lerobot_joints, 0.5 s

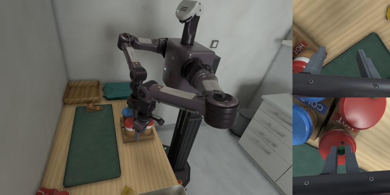R joints 99 -1 -109 103 -69 4 158, 342 68 190, 0 0 -100, -58 82 0, 13. L joints 110 73 -119 133 -74 -4 103, 352 261 223, 6 -6 -100, 70 71 0, 56. Torso joints 836. Base. Camera 515 817 838, -25 -80 -55, -97 24 9
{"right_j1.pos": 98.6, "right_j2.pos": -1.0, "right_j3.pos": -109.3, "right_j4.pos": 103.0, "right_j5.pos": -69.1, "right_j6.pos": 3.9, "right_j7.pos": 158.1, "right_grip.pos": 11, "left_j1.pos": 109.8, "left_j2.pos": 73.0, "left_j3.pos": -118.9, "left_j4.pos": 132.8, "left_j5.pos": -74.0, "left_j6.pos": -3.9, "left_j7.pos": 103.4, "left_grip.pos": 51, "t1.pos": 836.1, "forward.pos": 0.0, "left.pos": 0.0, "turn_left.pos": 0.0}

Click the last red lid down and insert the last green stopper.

{"right_j1.pos": 96.7, "right_j2.pos": -1.9, "right_j3.pos": -110.8, "right_j4.pos": 101.7, "right_j5.pos": -68.0, "right_j6.pos": 2.2, "right_j7.pos": 157.8, "right_grip.pos": 8, "left_j1.pos": 109.8, "left_j2.pos": 73.0, "left_j3.pos": -118.9, "left_j4.pos": 132.8, "left_j5.pos": -74.0, "left_j6.pos": -3.9, "left_j7.pos": 103.4, "left_grip.pos": 51, "t1.pos": 836.1, "forward.pos": 0.0, "left.pos": 0.1, "turn_left.pos": 0.0}
